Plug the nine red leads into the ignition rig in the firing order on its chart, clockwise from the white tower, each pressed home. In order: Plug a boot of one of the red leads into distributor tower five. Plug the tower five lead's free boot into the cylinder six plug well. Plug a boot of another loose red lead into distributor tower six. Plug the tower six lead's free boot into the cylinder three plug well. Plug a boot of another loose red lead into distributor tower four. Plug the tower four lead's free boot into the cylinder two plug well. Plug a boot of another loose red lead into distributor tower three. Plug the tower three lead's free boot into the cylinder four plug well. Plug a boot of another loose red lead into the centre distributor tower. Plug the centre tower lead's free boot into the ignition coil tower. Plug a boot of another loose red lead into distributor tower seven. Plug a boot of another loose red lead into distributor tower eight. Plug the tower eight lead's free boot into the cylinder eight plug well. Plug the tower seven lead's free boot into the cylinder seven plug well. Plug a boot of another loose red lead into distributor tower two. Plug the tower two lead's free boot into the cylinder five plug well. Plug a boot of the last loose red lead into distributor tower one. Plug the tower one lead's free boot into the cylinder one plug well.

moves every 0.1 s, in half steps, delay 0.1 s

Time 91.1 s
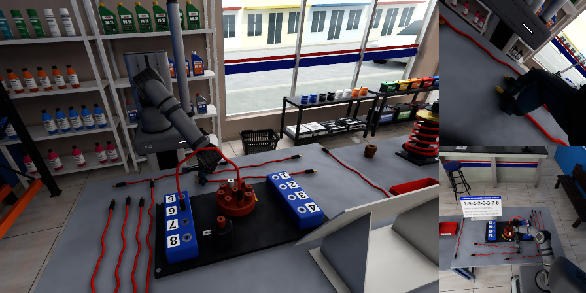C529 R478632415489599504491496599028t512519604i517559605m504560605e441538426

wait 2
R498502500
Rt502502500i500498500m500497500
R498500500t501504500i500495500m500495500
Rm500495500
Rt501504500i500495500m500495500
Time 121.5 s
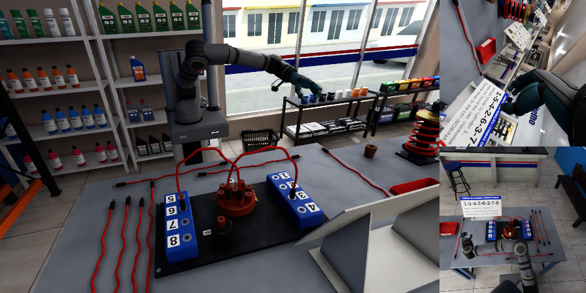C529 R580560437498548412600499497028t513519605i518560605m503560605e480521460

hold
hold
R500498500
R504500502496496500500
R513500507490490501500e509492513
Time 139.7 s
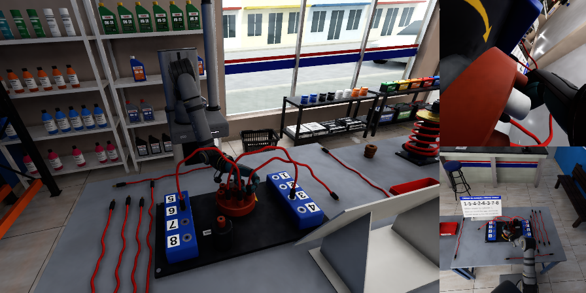C529 R518609372508515401599486506009t509528604i519550605m504551606e466534447

R498512500503500512500
hold
R498512502t509525489m500487493
hold
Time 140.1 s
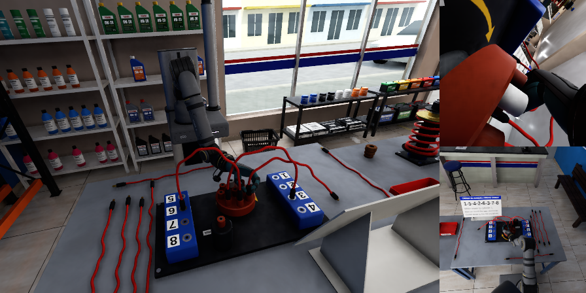C529 R518609372508515401599491507010t510528604i519549605m504551606e467533448

hold
R498504502503500510500
R500498502502500520500t507520493i498489496m501491496
R500498502t502507498i499496499m501497499
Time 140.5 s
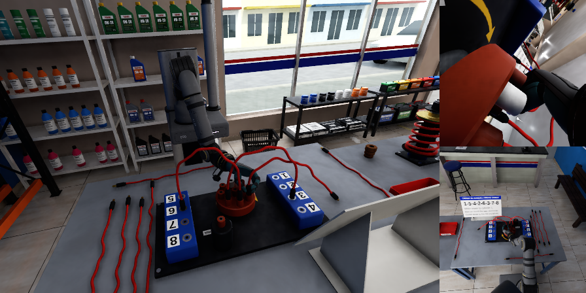C529 R518609372507516402600495506010t511528604i519550605m502550605e467532448

R500500502501500510500t499500500i501500500m500501500
Rt498499500i501501500m500502500
Rt499499500i501501500m500502500
Rt499499500i500502500m500503500
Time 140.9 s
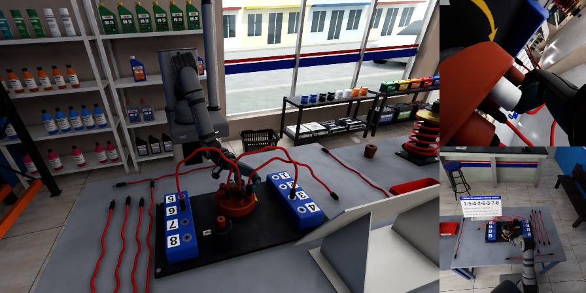C529 R518609372506517402600501506014t511525604i519552605m502552606e468530450

Rt500495500i500506500m500507500
Rt501493500i499508500m500507500
Rt502495500i499506500m501505500
hold
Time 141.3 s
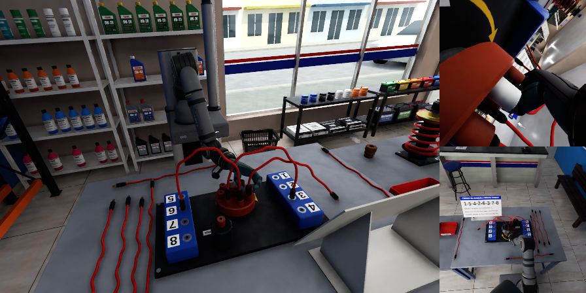C529 R518609372506517402600501506026t511520605i518558605m502558606e468529450

hold
Rt501500500
R498496502
R498486522
R495472544
R496452558e488446535
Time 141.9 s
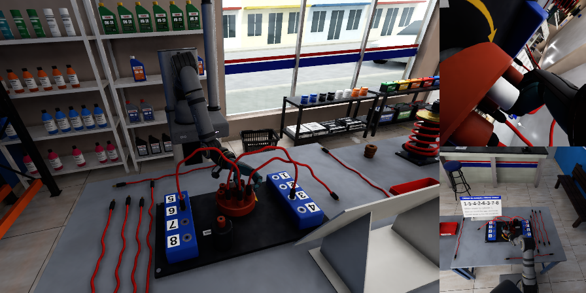C529 R518608374506517402600501506028t513519604i518560605m503560606e468528450

R495438560
R496434552
R497442542
R499462524
